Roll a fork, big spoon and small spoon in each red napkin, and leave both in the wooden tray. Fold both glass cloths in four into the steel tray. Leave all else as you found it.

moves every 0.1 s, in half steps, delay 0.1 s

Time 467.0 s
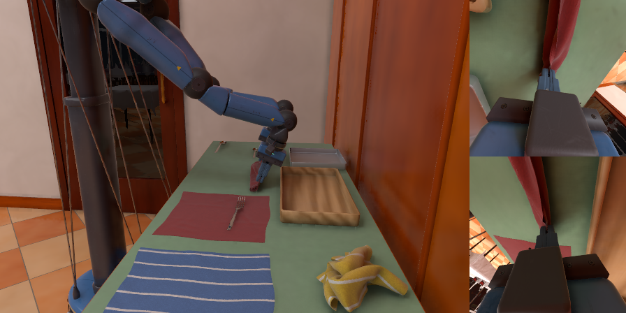C516 R522604537463593505592537488003e472517521 L528603593463593504408463512002e474528605

R504502499501500498500 L502500501
R507504498500500494500 L506504500
R510506497499500491500 L511506500501500498500
R510508497498500489500 L511504500499500496500
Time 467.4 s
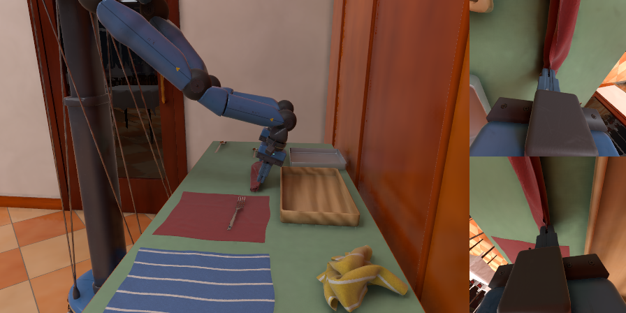C516 R523605536467594505593533488003e470518521 L529604593463593505408463512002e475527605

R511506498498500489500 L511504500499500496500
R511506500500500489500 L509506499
R509506499499500491500 L509504499501500498500
R507504498498500493515 L506502500501500498516
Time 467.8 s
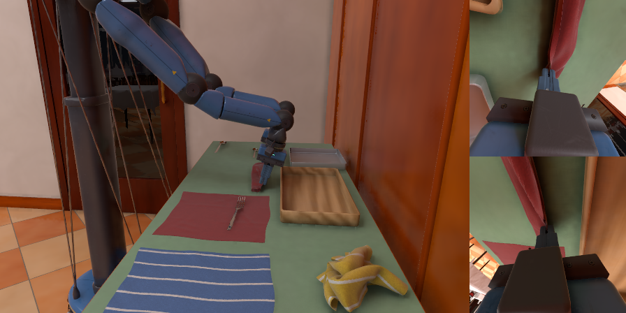C516 R526607536475597503596526488003e467521520 L531605592465594504407465512002e477526605

L504502499
hold
hold
hold
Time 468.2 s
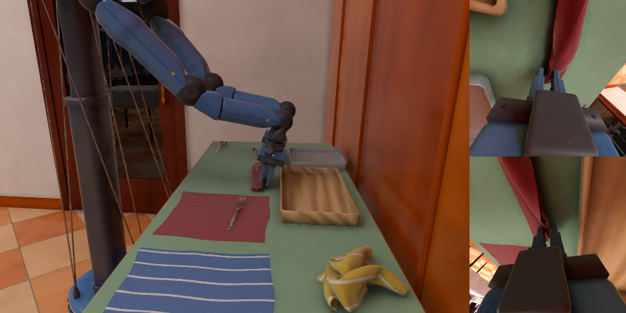C516 R526607536476597503596524487018e466522520 L532605592466594505407466512018e477525605

hold
R500500500
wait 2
R503490499501500498500 L504490501499500496500
R505480498499500496500 L508480501499500491500
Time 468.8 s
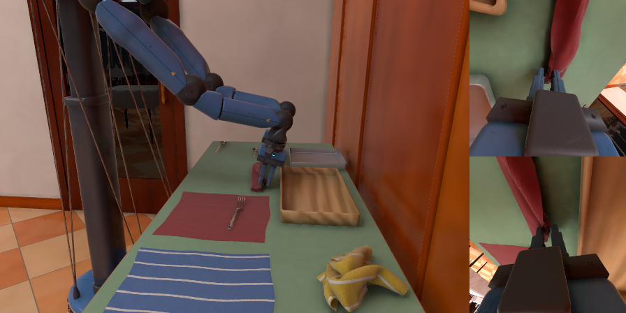C516 R526607536476597503596524487018e467522520 L532605592466594505407466512018e477526605

R508474496498500493500 L510474501498500489500
R508470496499500491508 L510474501498500489508
R508472496499500491500 L510476501498500487500
R506478496498500493515 L508482503498500487516
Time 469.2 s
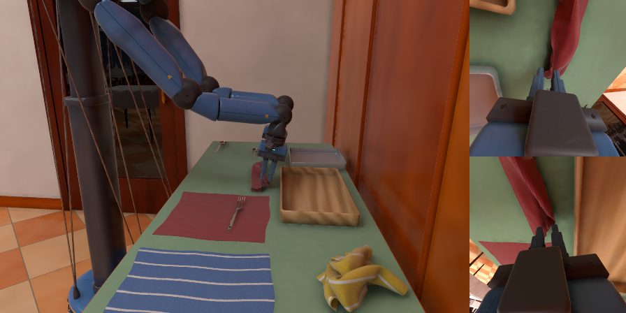C516 R528601535481598502597519487018e463525520 L534600593474596503404473512018e473529606

R499486497498500493500 L501488503498500487500
R492490499499500491522 L495492502498500489524
R485492499499500491500 L487494502500500489500
R480492497499500491506 L482494504500500487508
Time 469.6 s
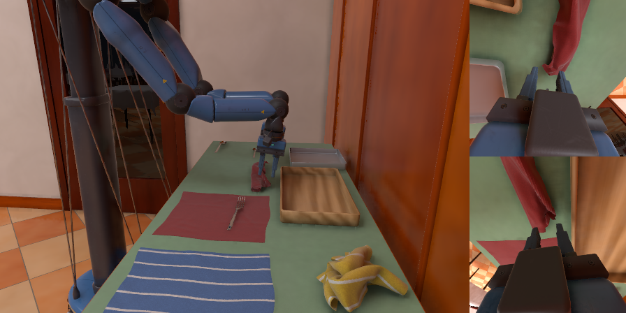C516 R528598535487599501598513487040e457529519 L535597593483599502402483513042e466533607

R475494498500500489500 L480496503498500487500
R475494500500500489507 L478496503498500489508
R477496500499500491500 L478496503498500489500
R478498501498500493507 L480498503500500489508
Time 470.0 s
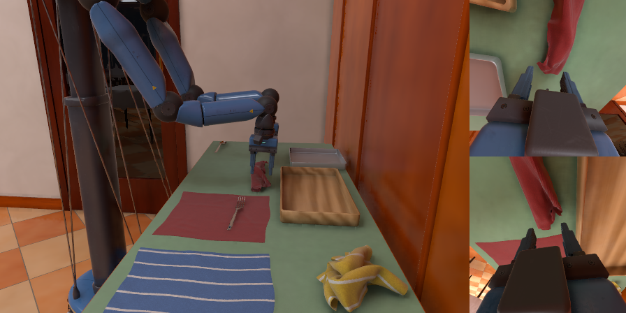C516 R522596534496600501599504487053e445536517 L530596594494600501401494513058e454539610

R481498500499500496500 L484498503499500491500
R485496499499500496500 L489498502
L493500502499500497500
hold
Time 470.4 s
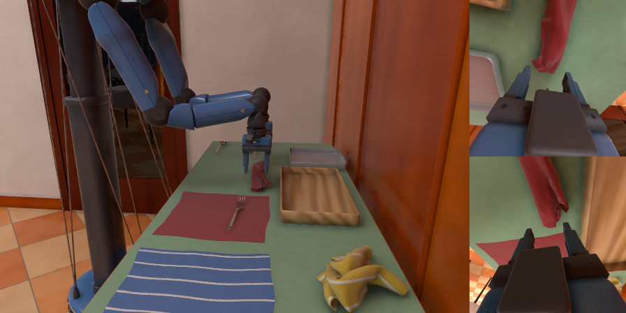C516 R519596534500600500599500487060e441538517 L527596595500600500401500513066e449541610

R500500500
hold
R500502500 L500500500
R501510496 L501508503
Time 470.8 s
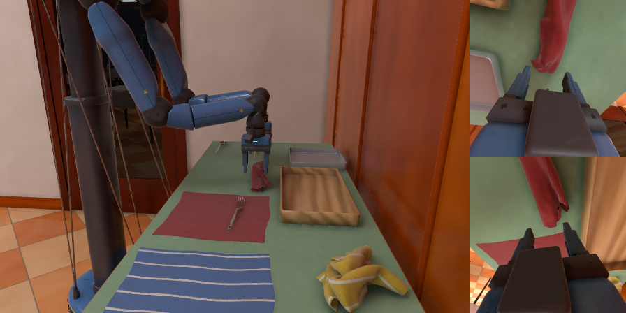C516 R519596534500600500599500487060e441538517 L527596595500600500401500513066e448541611

R503518492 L502518505
R504526489 L502528507
R506530489500500500503 L502532507500500500506
R503530491 L502530507
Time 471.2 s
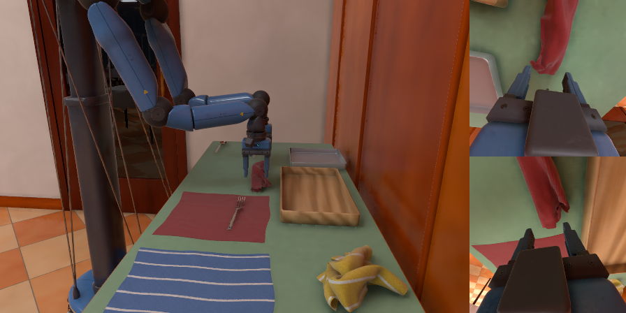C516 R519600532500600500599500487060e441538516 L527601596500600500401500513066e448541611

R502528494 L502528505
R501524496 L501524503
R501522498 L499522502
R500520500 L500520500
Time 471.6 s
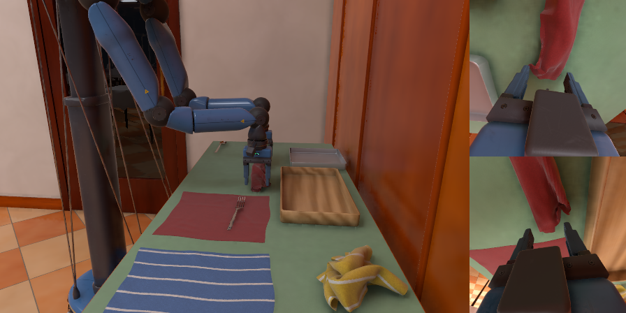C516 R520606531500600500599500487063e442538516 L527606597500600500401500513072e449541611

R500518500 L500518500
R500514500 L500514500
R500512500 L500510500
hold
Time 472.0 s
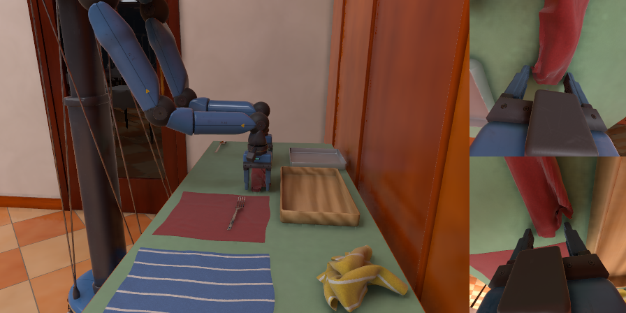C516 R520611531500600500599500487063e443537516 L527611597500600500401500513072e449541611

hold
L500500500
hold
hold
R499500502500500500492 L499498497500500500492
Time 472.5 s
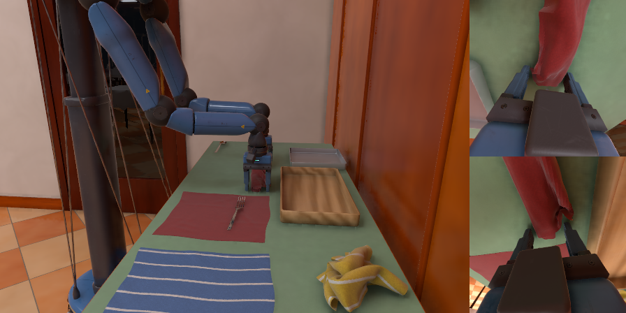C516 R520611531500600500599500487063e443537516 L527611597500600500401500513072e450541611

R499500504
L499500497
R499498502500500500492
L500500500500500500492
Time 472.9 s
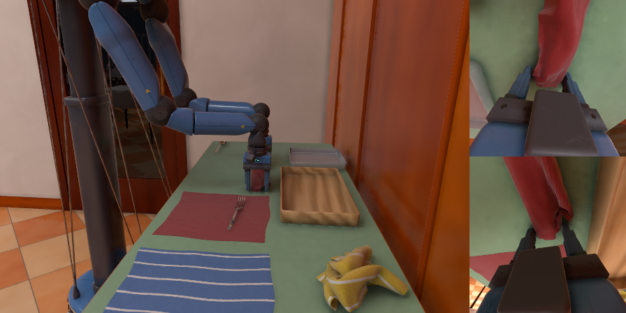C516 R520611532500600500599500487049e443537516 L527611596500600500401500513064e449541611

R500500500500500500492
L500498500500500500492
R500500500500500500492
L500500500500500500492
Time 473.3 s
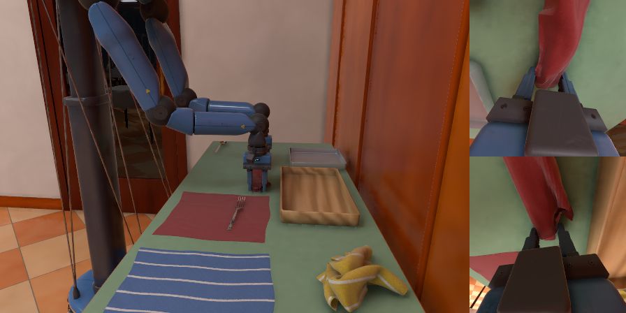C516 R520611532500600500599500487031e443537516 L527611596500600500401500513048e449541611

R500498500500500500492
L500500500500500500492
R500500500500500500492
L500498500500500500492
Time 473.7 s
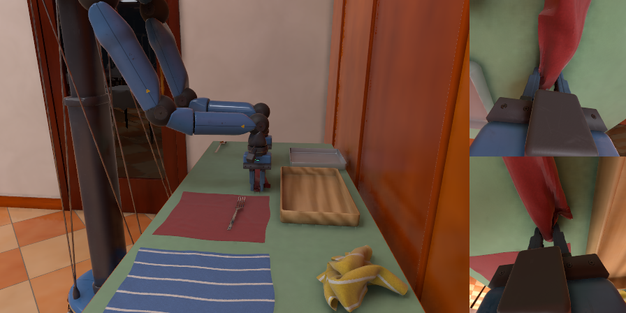C516 R520611532500600500599500487017e443537516 L527611596500600500401500513032e450540611

R500500500500500500493
L500500500500500500492
R500500500500500500497
L500500500500500500493
